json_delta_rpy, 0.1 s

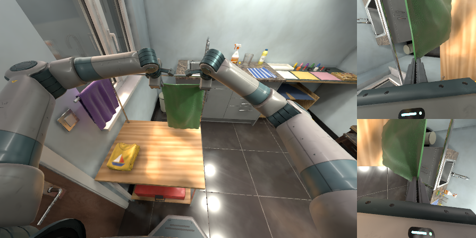R 774 -83 1272, 67 0 -74, 74 0 67, 3. L 775 153 1272, 67 0 -74, -74 0 -67, 3. Base. Head 4 45. Camera 140 6 1629, 70 5 -71, 7 -100 0

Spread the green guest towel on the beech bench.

{"right": {"position": {"x": 0.4, "y": 0.0, "z": -0.2}, "grip": 0.00}, "left": {"position": {"x": 0.4, "y": 0.1, "z": -0.2}, "grip": 0.00}, "base": {"forward": 13.7, "left": 0.0, "turn_left": 0.0}}
